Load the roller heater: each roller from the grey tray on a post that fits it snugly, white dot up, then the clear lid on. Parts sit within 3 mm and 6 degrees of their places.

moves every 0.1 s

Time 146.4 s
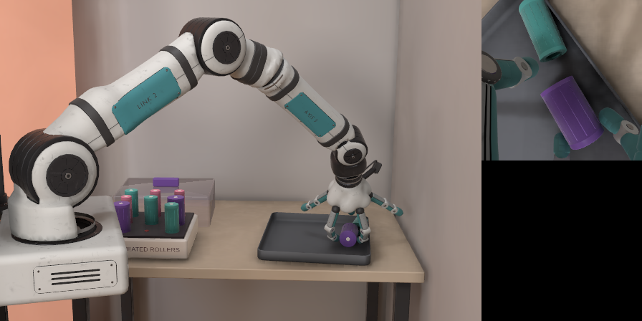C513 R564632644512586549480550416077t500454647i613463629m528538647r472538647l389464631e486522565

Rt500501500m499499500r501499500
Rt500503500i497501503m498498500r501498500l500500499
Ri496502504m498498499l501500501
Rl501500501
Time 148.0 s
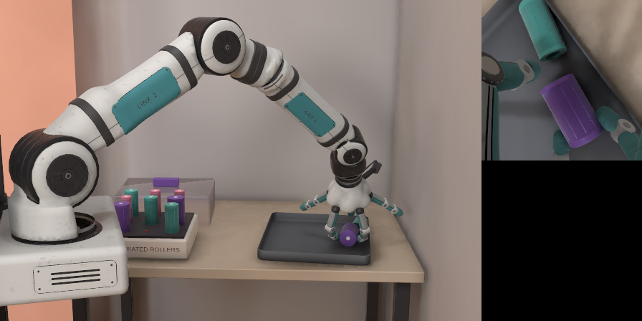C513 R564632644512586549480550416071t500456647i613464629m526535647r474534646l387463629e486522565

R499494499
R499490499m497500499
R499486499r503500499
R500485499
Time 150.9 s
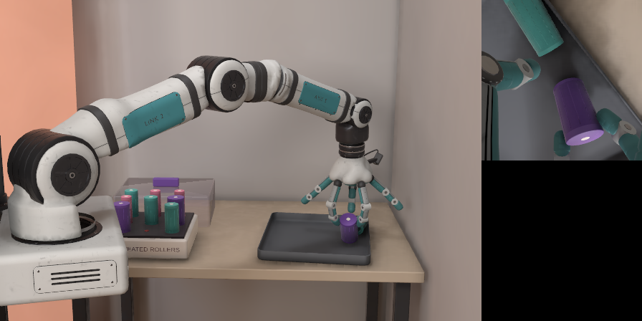C513 R565627648501600507477507403074t500455647i613464629m526537646r474536647l387463629e488543578

R499501503493500501500
R498498502501500499500
R499495502508500498500
R500495501512500497500
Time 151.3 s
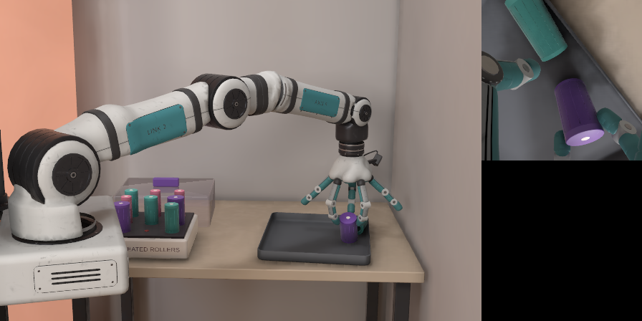C513 R565627649501600506476506403073t500455647i613464629m526537646r474536647l387463629e488547579

R500495502514500497500
R499495503515500497500m498499500r502500500
R500496503516500496500
R500496502516500496500
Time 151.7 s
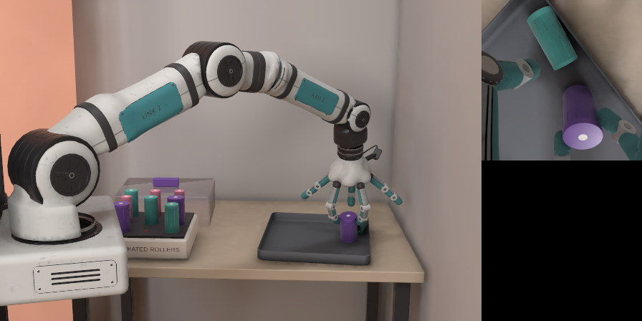C513 R565625652507596527477528407073t500455647i613464629m526536646r474536647l387463629e486532573

R500496501516500497500
R500497501513500497500
R500498499507500498500
Rm498500500
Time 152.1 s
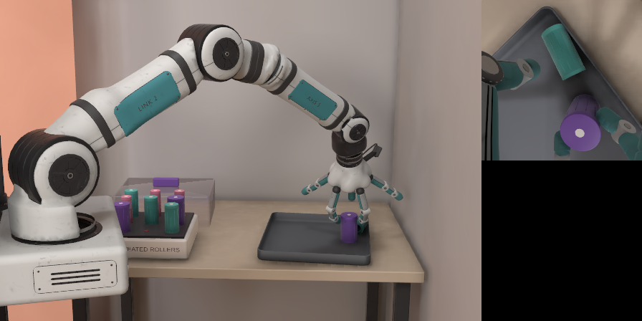C513 R566624653511589544479545413073t500455647i613464629m526536647r474536647l387463629e485525569

Rr501500499
hold
Rt500503500m499500500r500499500
R499498499t500505500r499500500
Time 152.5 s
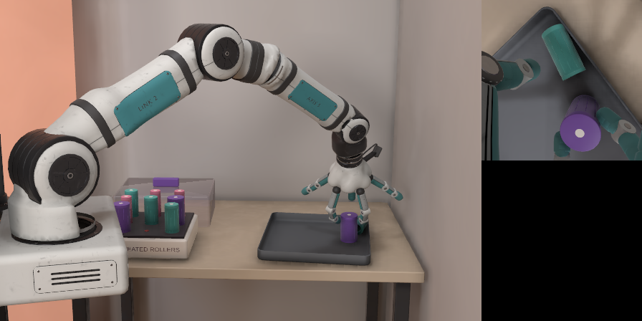C513 R566624653511589544479545413073t500456647i613464629m526536647r474536646l387463629e485525569

R499497499t500505500m500501500
Rt500502500m499500500
R496493499t500502499i498500502m498497499r503497499l501501501
R489485500500498500500t500503499i494502505m497495499r504496499l505502504
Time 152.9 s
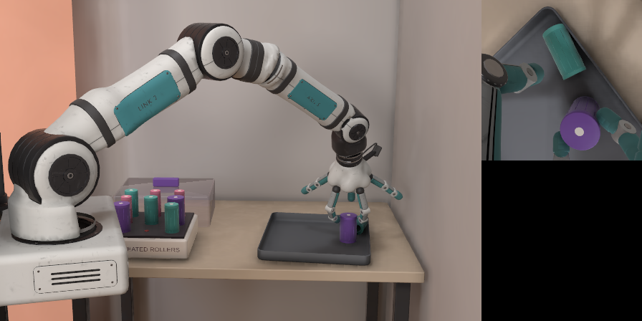C513 R565623653511589544479545413070t500460646i613463629m526536647r473536646l387463629e485524569

R477477500500496500500t500503499r504496499l507502506
R461474501499493501500t500504499i494502505m496496499r504496499l506502505
R449474501498491501500i494502505m496497499l506502505
R444477502497490501500i494502505l506502505
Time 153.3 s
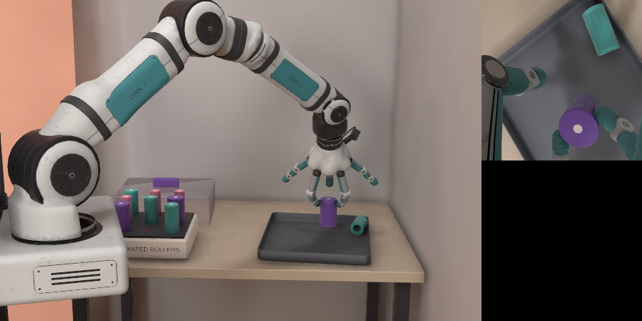C513 R550613654506590543487544411063t500465645i606466635m526532646r474533646l394466635e476512567

R442479502497489502500t500501500i494502504r504498500l506502504
R441481502498488502500i494502504l506502504
R441481502498488501500i495502503
R441482502498488501500i494502503l505501503
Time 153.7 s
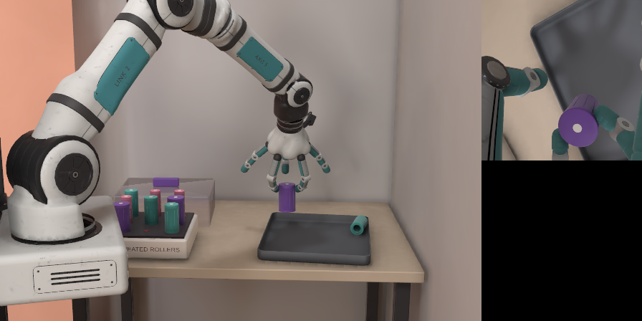C513 R524605655498591541502541409061t500465645i599468640m526532646r474532646l401468640e463501564

R441483502499487501500l504501502
R441485502499487501500i496501502
R441485502499487501500l503501501
R440486502500486500500l502501501
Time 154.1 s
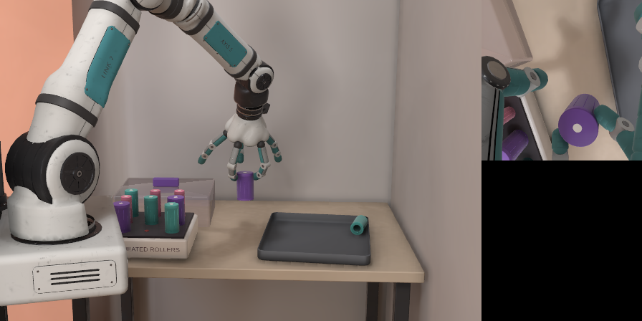C513 R498598657490592538520539410061t500466645i594470643m526531646r475532646l406469642e451493560

R440486502500485500500
R440487502500485500500
R440488503500485500500
R440489503500484500500
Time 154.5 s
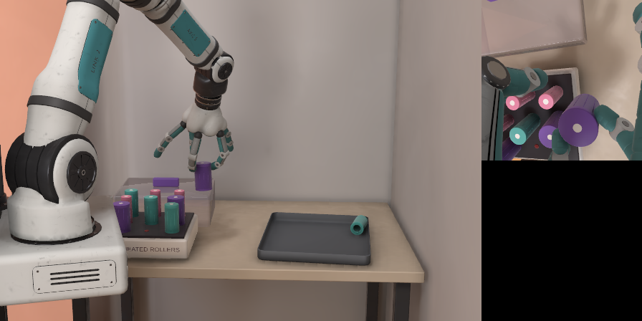C513 R475594659483592535537539416061t500466645i593470643m526531646r475532646l407470643e441488556

R440489502501484500500
R439491502501484500500
R439492502501484500500
R439494503501483500500
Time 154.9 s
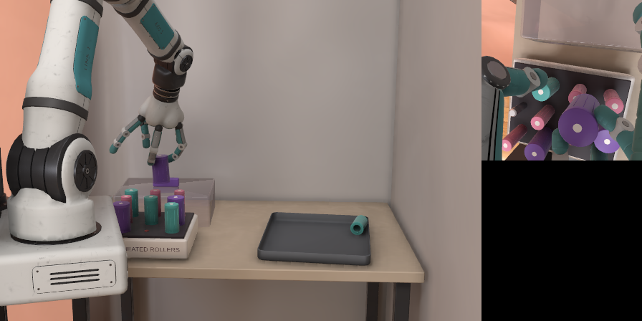C513 R444590660475592530559539430061t500466645i593470643m526531646r475532646l407470643e433486554

R440497502500483500500
R441501502499483501500
R448507502499485501500
R463513502498489501500
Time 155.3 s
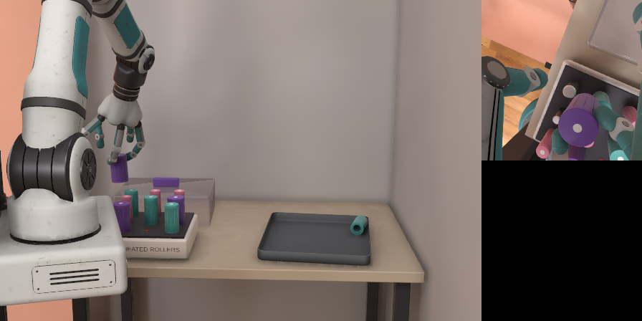C513 R419591662469592522575538446061t500466645i593470643m526531646r475532646l407470643e427487557

R478514501498494501500
R491509500
hold
R501499499500500500500
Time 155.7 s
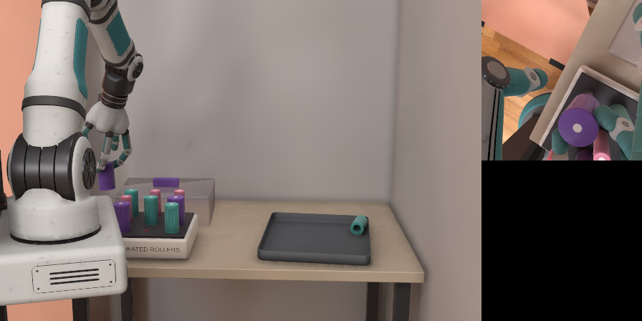C513 R413595662467593519578538449061t500466645i593470643m526531646r475532646l407470643e426488560

hold
R500499499
hold
hold
R502503498501500502500
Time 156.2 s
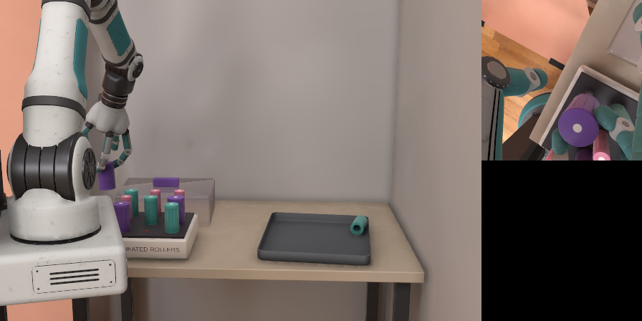C513 R413595662467593519578538449061t500466645i593470643m526531646r475532646l407470643e426488561

R504509496502500505500
R504510496502500504500
R502506498
R500506498
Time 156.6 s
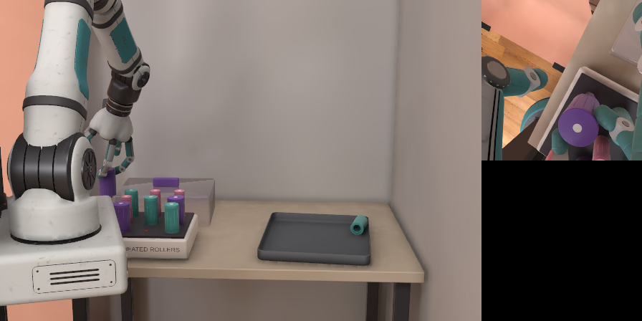C513 R414598662463591521576542450061t500466645i593470643m526531646r475532646l407470643e428489561

R500508498
R500512499
R500516499
R500518499
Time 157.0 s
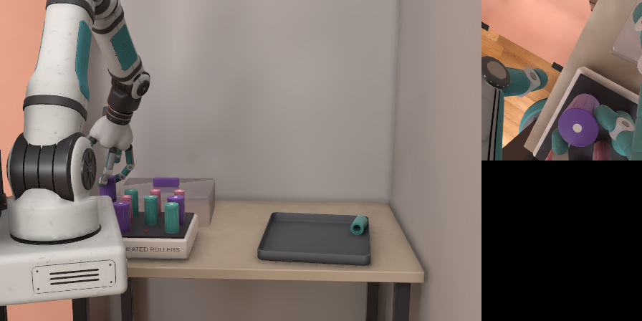C513 R414604661463591521576542450061t500466645i593470643m526531646r475532646l407470643e428490564

R500517499
R500514499
R500509499
R500504498
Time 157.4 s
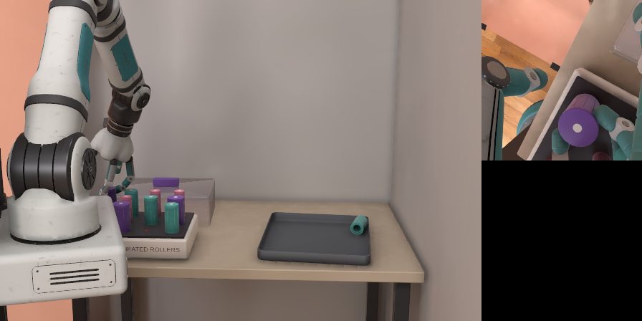C513 R414611662463591521576542450061t500466645i593470643m526531646r475532646l407470643e428492567

R500501498
hold
hold
Ri501500500r503499499l499500500
Rt500495501i507498496m498502500r501502500l493498496
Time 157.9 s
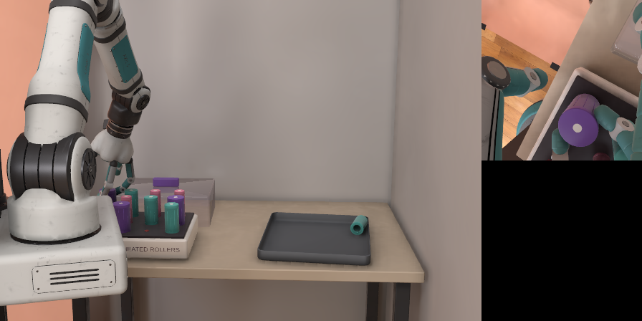C513 R414611661463591521576542450061t500466645i593470643m526531646r475532646l407470643e428492567

Rt500488501i515495490m502506500r498506500l486495490
Rt500485501i515495489m503509500r496508500l485495490
R500499499i514495489m503508501r496508501l486495489
Rr498505500l492498494
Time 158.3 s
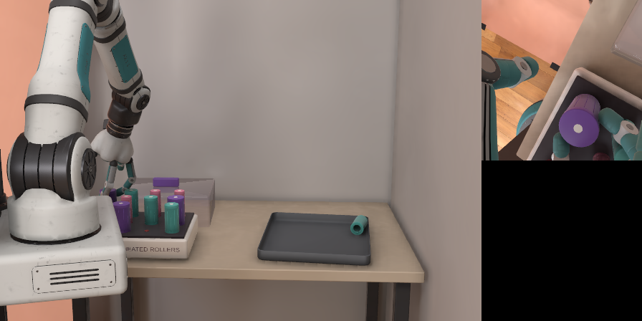C513 R414611661463591521576542450080t500452646i609465633m528539646r471539647l391465633e428492567

Rr499502500l496499496
Ri501500499
R500494499
R500479499l497499497
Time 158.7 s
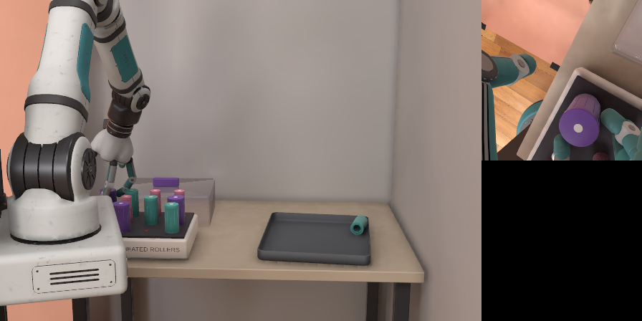C513 R414610661463591521576542450084t500450646i613463629m529540647r470541647l390465632e428492567

R500464499l496499496
R500454499l496499496
R501456499l496499496
R500474499
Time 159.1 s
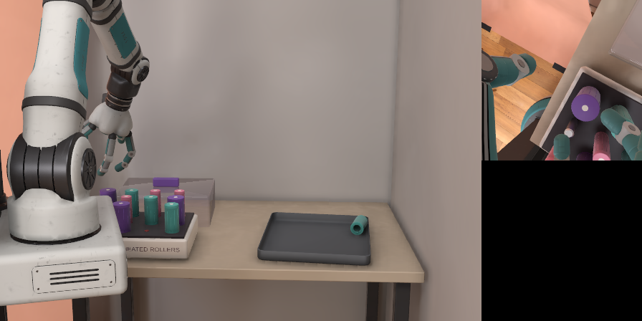C513 R414593661463591521576542450084t500450646i613463629m529541647r470541647l390465632e427488559

R500492499
hold
hold
hold
hold
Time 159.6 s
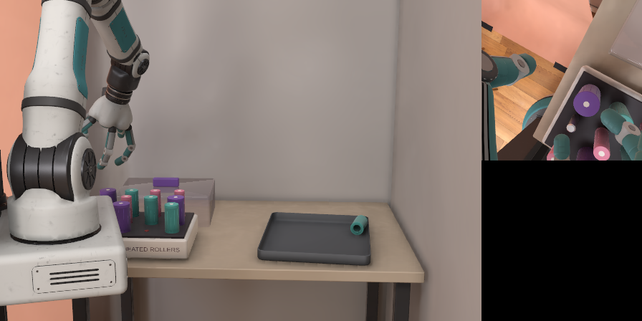C513 R414591661463591521576542450084t500450646i613463629m529541647r470541647l389464631e427487558

hold
R501500499
hold
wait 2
B505499500
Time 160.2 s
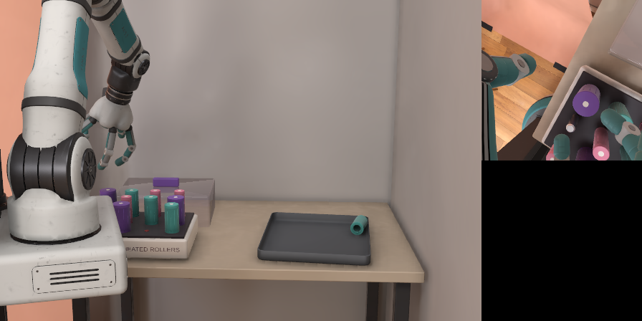C513 R414591661463591521576542450084t500450646i613463629m529541647r470541647l389464631e427487558

B516496500
B530494501
B540492501
R503500500500500501500 B542491501
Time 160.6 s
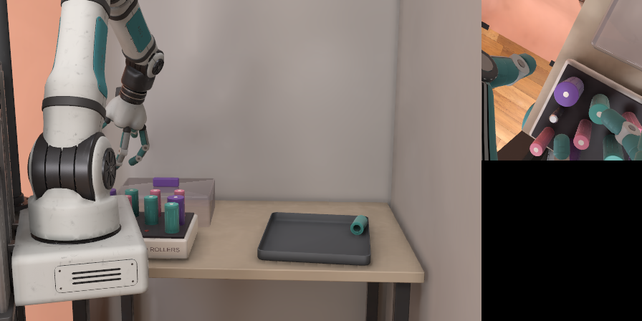C513 R425591662463591521576542450084t500450646i613463629m529541647r470541647l389464631e439487558

B536492500
B525495500
B511498500
hold
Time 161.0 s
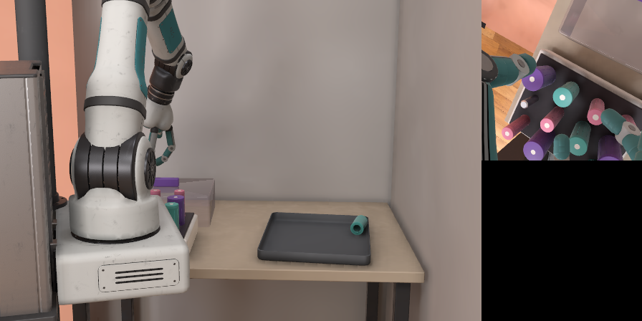C513 R438591662462590521576543450084t500450646i613463629m529541647r470541647l389464631e451487559

hold
hold
hold
hold
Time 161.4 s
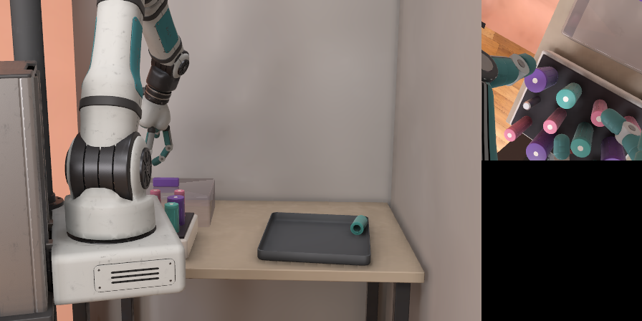C513 R436591662463590521576543451084t500450646i613463629m529541647r470541647l389464631e450487559

hold
hold
R515498499504510503500t500501500m499498499r501499500l498499498
R531497498508521506500t500504500m497495499r503496500
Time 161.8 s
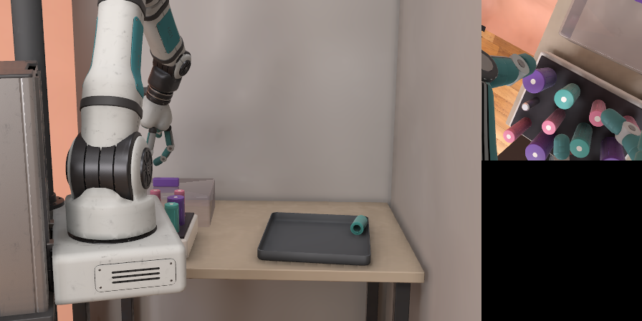C513 R437591663462590522575543450084t500450646i613463629m529541647r470541647l389464631e451487557

R545500497510530507500t500508500m495493500r505493500
R552506499511535507500t500510500m494491500r506491500
R556510500510538505500t500511500m493491500r507491500
R558511500509539503500t500511500m493490500r507491500
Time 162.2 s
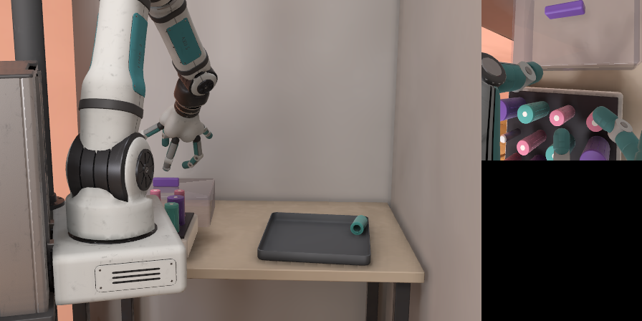C513 R461593663474580555534560428063t500460646i613463629m523531646r476532647l388464630e454484549

R559512500507539501500t500511500m494491500r507491500
R560513500505539500500t500503499i499500501m498498499r502497499l500500499
R560514501503539498500t500500501i500499500m499500500r500499500l499500499
R561515502501539497500t500501500i500499500m498498500r501498500
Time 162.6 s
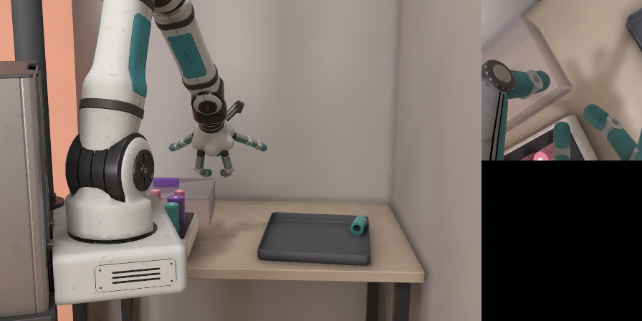C513 R489599664510575566490566426047t500468646i613463629m518525646r481526646l390464632e456484550

R561515503500539497500t500501500i500501500m499499500r501499500
R560514503499538497500t500505498i497501503m497496499r503496499l500500499
R560515503497538498500t500503500i500501500m499499500r501498500l498499497
R560515505496539499500t500501500m499499500r501499500
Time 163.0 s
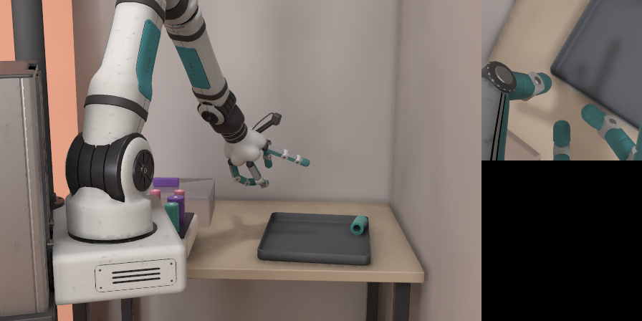C513 R517606664546575547452566442041t500472646i612464630m516523646r483523646l392465633e461490563

R560516505496540501500t500503499i498501502m498497499r502497499l499499499
R560516505497539502500t500499500i502499498m501500500r500501500l495498496
R557515504499537504500t500502499i502499498m499498499r501498499l496499496
R554515504500535506500t500498501i503499497m501501501r499501501l496499496
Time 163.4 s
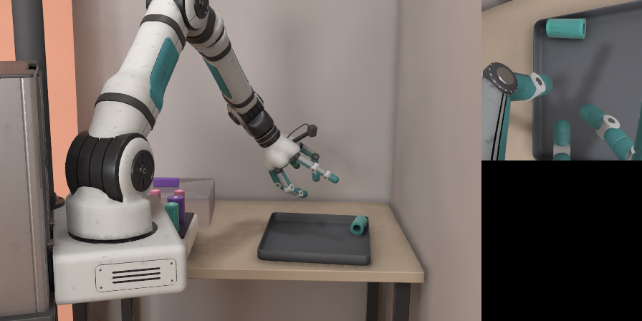C513 R543613664560579511424561476039t500472645i611464631m516522646r484522646l390464631e472505580

R549515504502532508500t500500501i502499498m500499500r501499500l498500498
R543514503503528508500t500503499i499500501m498497499r502497499l504501503
R540513502503525508500t500500501i502499498m501501500r500501500l499500499
R536514501504521508500m501502501r499501501
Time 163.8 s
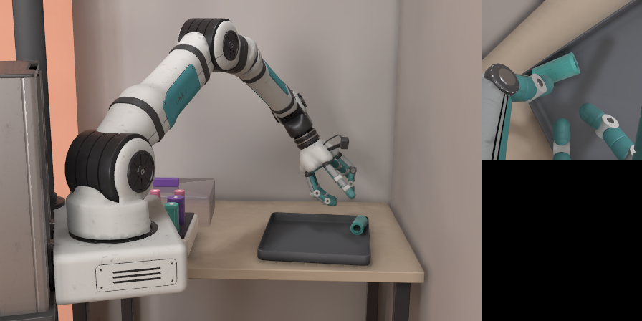C513 R563620665549587489415550514036t500474645i611464631m515520645r485521646l390464631e485526590

R531516501505517508500t500498501l497499498
R519510500504510505500
R507503499
hold
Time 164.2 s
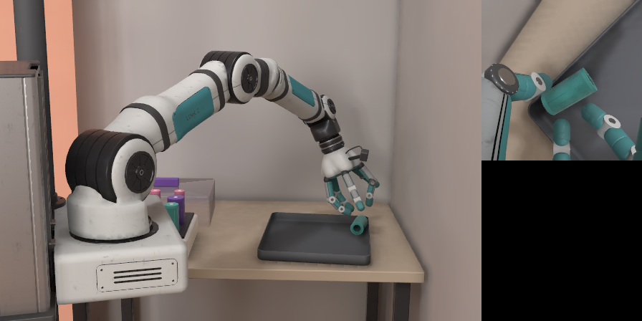C513 R572626665539591485414542531040t500472647i613463629m517523647r483523647l387463629e493539593

hold
hold
hold
R499507499
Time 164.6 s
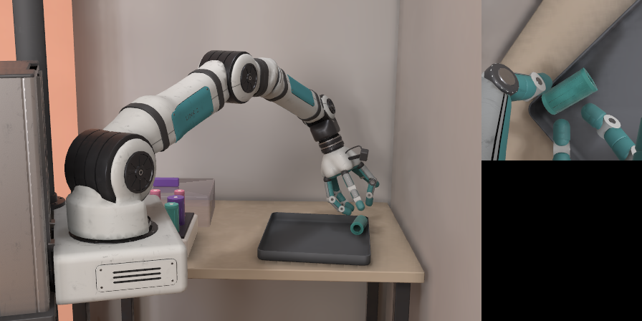C513 R572626665540591486415542531041t500472647i613463629m517523647r483523647l387463629e493538593

R499515500500501499500
R499519500
R499517499
R499513498
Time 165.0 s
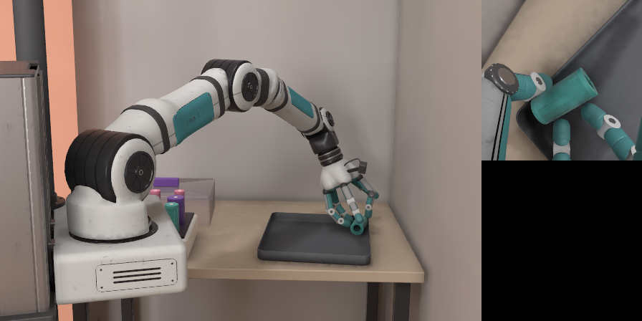C513 R572634666540590485415543531041t500472647i613463629m517523647r483523647l387464629e493543594

R499508499
R499504499
hold
hold
Rt500502500m499498500r502498500
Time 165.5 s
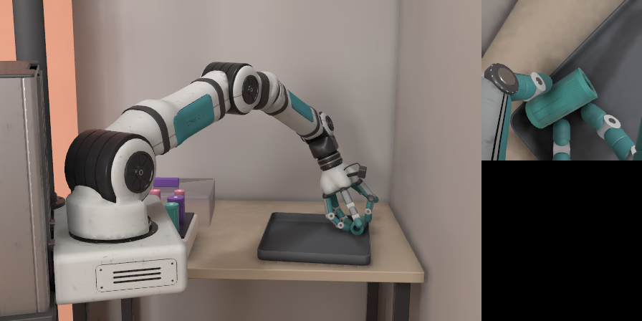C513 R572636666540590485415543531041t500472647i613463629m517523647r483523647l387464629e494544594

Rt500505500m497496500r504495500
hold
Rt500505500m497496500r503496500
Rt500502499m499499499r501498499
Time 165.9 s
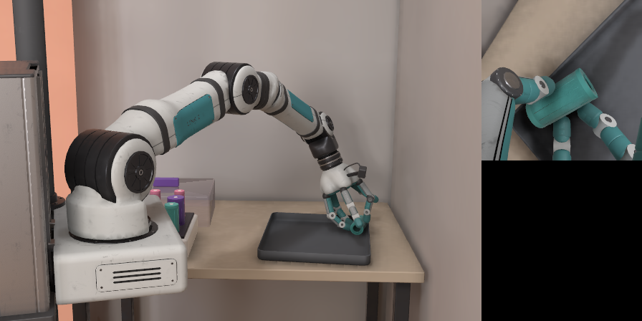C513 R572636666540590485415543531032t500476647i613463629m514520647r486519647l387464629e494544594

Rt500504498i497501502m498497498r502496498l503501502
Ri495502505l505501505
Rt500505498i494502505m498497499r503495498l506502505
Ri494502505l506502505
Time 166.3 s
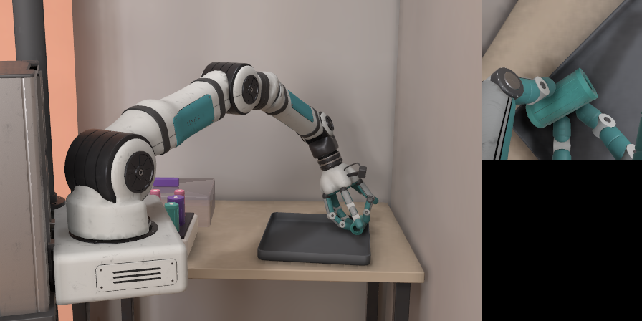C513 R572636666540590485415543531030t500476646i610464632m513519646r487518647l391465633e494544594

Rl506502505
Rl506502505
hold
hold
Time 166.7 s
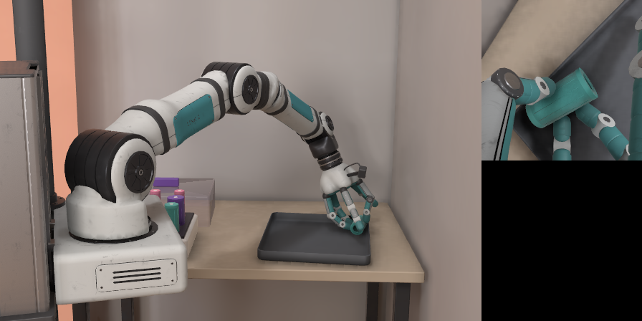C513 R572636666540590485415543531029t500477646i601467639m513518646r487518647l398467638e494544594

Rl499500499
R499498499
hold
Rm499497499l502500501
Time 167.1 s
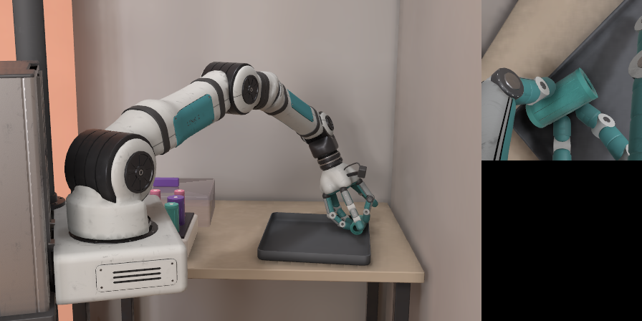C513 R572636666540590485415543531029t500477646i600467640m513518646r487518647l397467638e494544594

R499498498
hold
Rr501495498l503501502
R499497498
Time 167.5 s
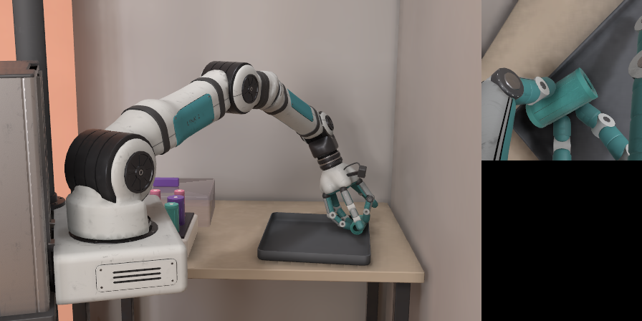C513 R572636665540590485415543531029t500477646i600467640m513518646r487518647l400467640e494544594

R497496497501496501500
R493497495501490501500
R491498493500487500500
R489498492500486499500
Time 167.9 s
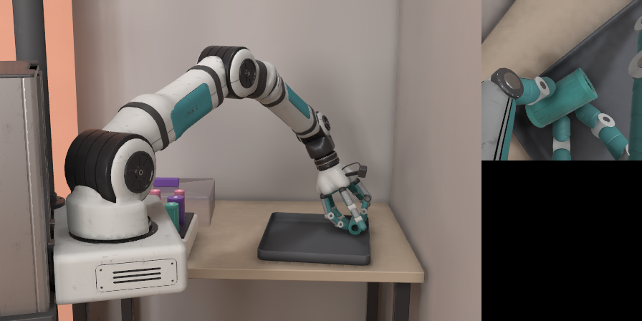C513 R569635664541591492411542518029t500477646i600467640m513518646r487518647l401468640e492536592

R489498492500486500500
R490498493500486500500
R491499493500486500500
R490500493500486500500
